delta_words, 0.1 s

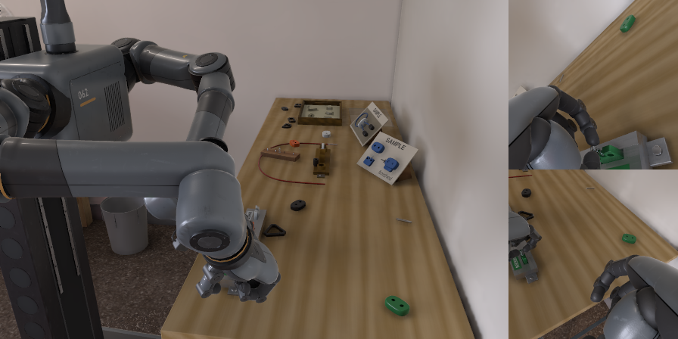R -43 440 550, -38 89 24, 86 24 46, 24, tips 17 19 107, 26 74 109, 6 44 75, -13 40 66. L -40 550 788, 9 97 23, -96 14 -22, 0, tips 17 -35 107, 25 -56 109, 6 -44 69, -13 -41 62. Base. Camera 592, -1 40 91, 100 2 0

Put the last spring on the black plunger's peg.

R right 0 close 1t500500500i500500500m500500500r500500500 L right 0 open 3t500502500i500496500m500500502r500501502 B500500500
